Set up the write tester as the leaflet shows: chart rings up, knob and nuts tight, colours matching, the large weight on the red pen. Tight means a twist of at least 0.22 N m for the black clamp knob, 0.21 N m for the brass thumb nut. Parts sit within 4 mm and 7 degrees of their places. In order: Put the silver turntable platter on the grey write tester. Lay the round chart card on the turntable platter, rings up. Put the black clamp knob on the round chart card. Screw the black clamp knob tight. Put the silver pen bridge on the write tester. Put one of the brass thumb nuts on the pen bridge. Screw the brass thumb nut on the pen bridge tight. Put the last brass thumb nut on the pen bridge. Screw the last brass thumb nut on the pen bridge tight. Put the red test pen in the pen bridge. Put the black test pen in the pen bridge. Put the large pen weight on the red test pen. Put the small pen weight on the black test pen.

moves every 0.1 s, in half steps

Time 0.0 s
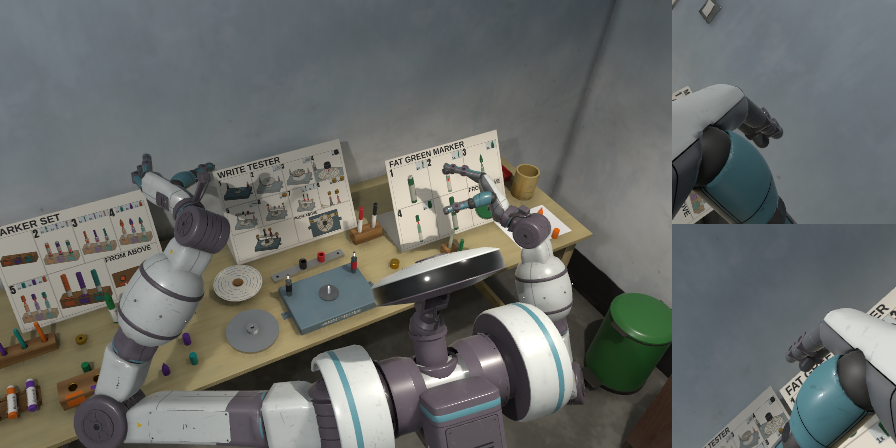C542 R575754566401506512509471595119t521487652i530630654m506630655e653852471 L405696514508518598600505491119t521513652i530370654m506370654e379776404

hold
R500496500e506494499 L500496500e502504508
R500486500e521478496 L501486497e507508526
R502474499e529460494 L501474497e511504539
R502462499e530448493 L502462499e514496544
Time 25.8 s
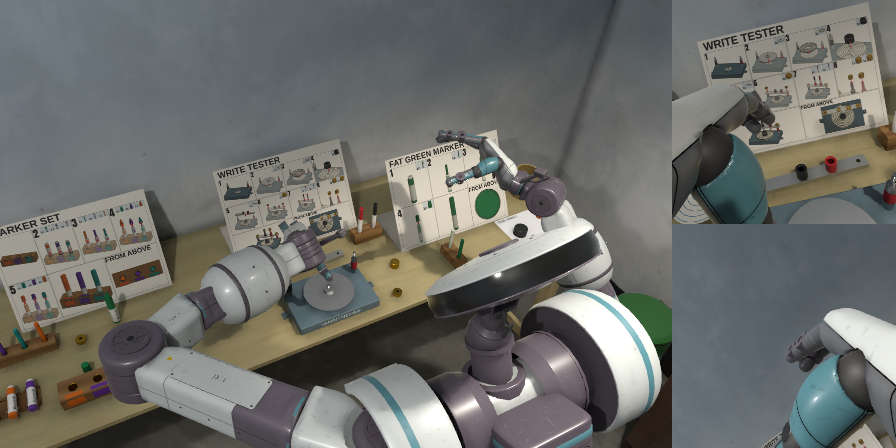C542 R565710541400506497496471596119t521487652i530630654m506630655e673796456 L477780526522593529555513418119t521533640i530352642m506352642e404722400

L394488508501488529500t500498501i500502501e490474481
L390492510497490524500e492478481
L390500510491492521500t500500499e493482483
L391502512485494515500t500500501i500503502m500502501e494476489
L388508511478494509500t500499500i500500501m500500501e496474497
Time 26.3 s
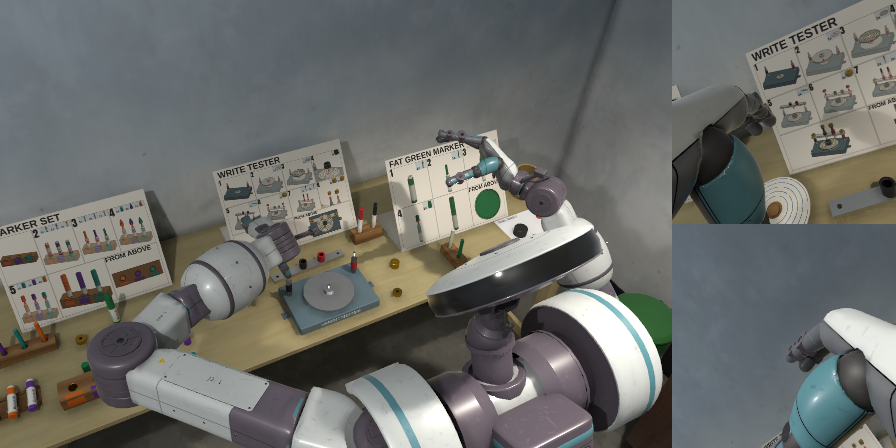C542 R565710541400506497496471596119t521487652i530630654m506630655e673796455 L448779528501597525558520421119t521531641i530355643m506354644e402717396

L389514513474496502500t501498501i500501500m500501500e499478503
L392518514472498499500t500499500i500499499m500499499e503482505
L409534512477498499500e507494517
L429552508482498500500m500499500
L457568504487500500500
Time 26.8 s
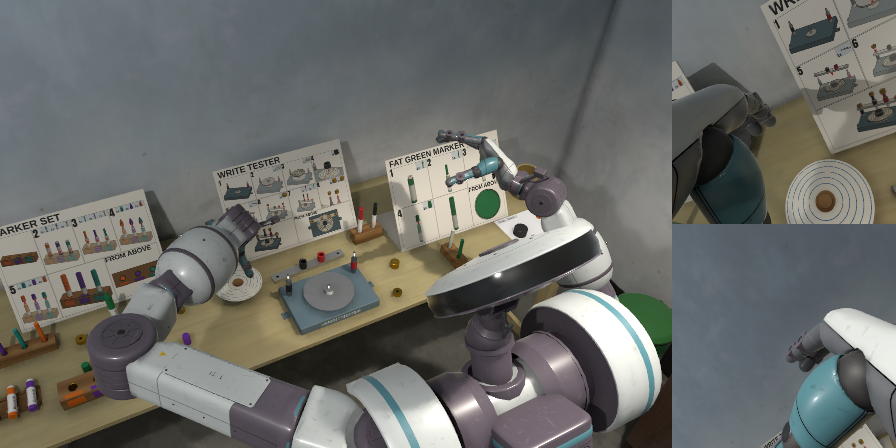C542 R565710541400507497496471596119t521487652i530630654m506630655e673796456 L424787530500600504559503420119t521530642i530355643m506354644e403714398

L475564504494500501500
L489554501
L497542499e504514507
L500518500
L502506499500500500500
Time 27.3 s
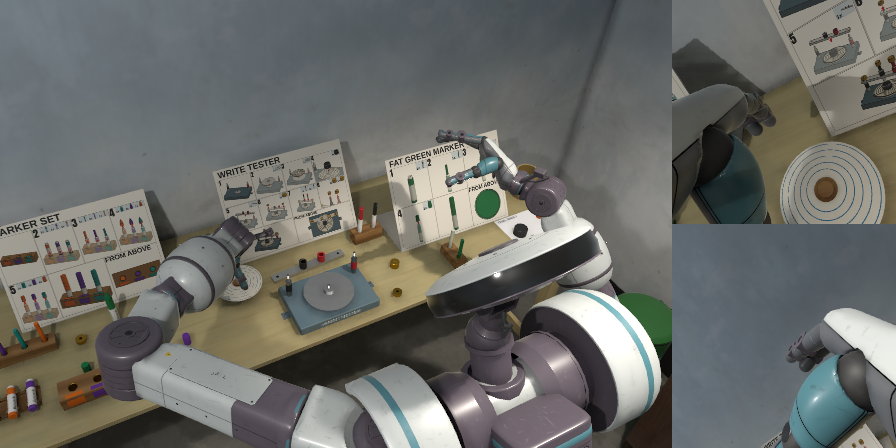C542 R565710541400506497496471596119t521487652i530630654m506630655e673796456 L420798531500600501559501420119t521530642i530355643m506354644e404718400

L502502499
hold
hold
L501508502
L505516506
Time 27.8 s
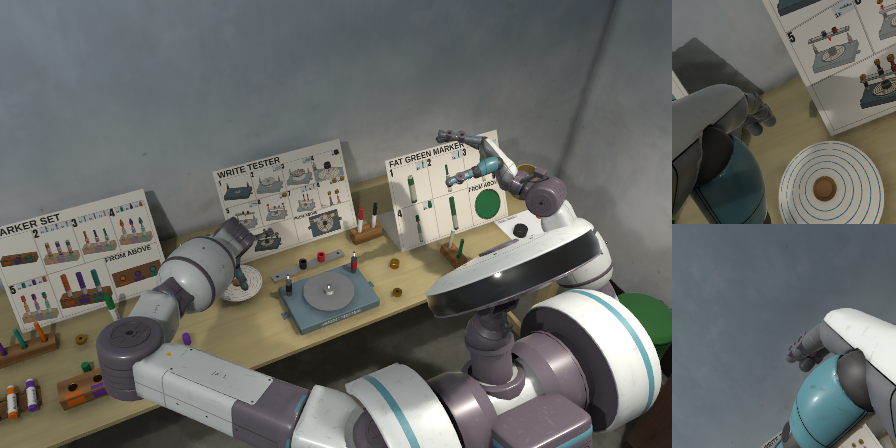C542 R565710541400506497496471596119t521487652i530630654m506630655e673796456 L420799531500600501559500420119t521530642i530355643m506354644e404719400

L509534513
L514548518
L514558518
L510558515e515524524
L507554510
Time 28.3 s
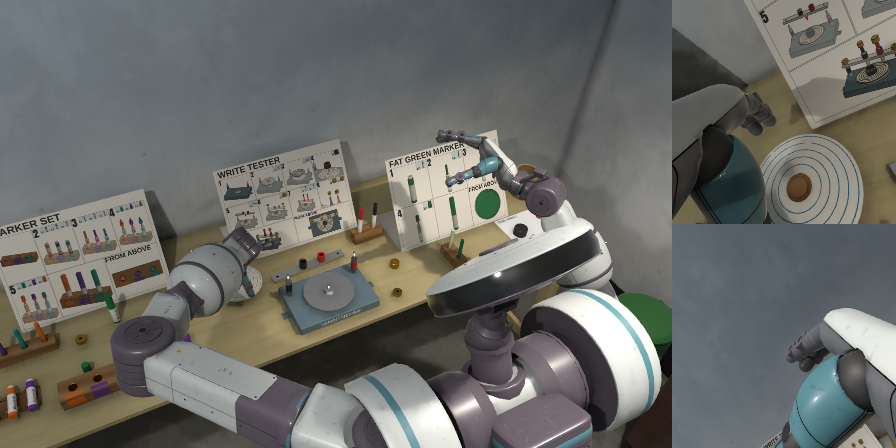C542 R565710541400506497496471596119t521487652i530630654m506630655e673796456 L423812535500600500559500420119t521530642i530355643m506354644e407725406

L503550505500500500500
L503542501
L501528502
L500516500
hold
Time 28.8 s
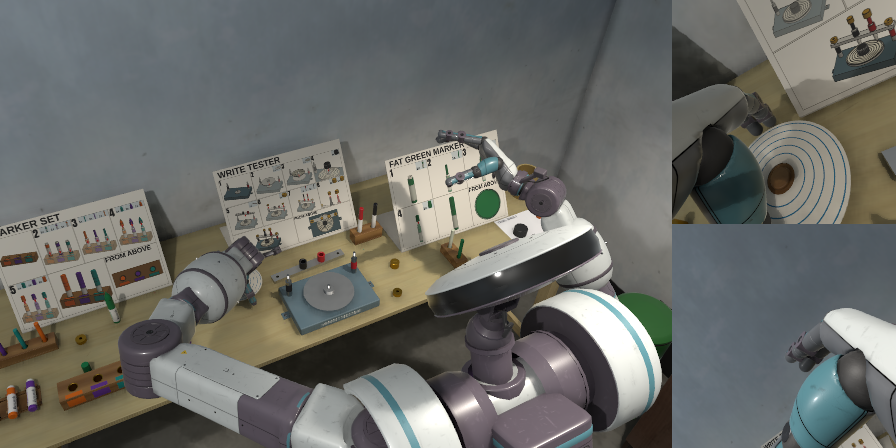C542 R565710541400506497496471596119t521487652i530630654m506630655e673796456 L424820535501600500559500420119t521530642i530355643m506354644e409730407

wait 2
Lt500499500m500501501
Lt500496503i500503503m500505503
Lt500492505i500507505m500508505
Lt500490507i500510507m500505504
Li500506504m500504504
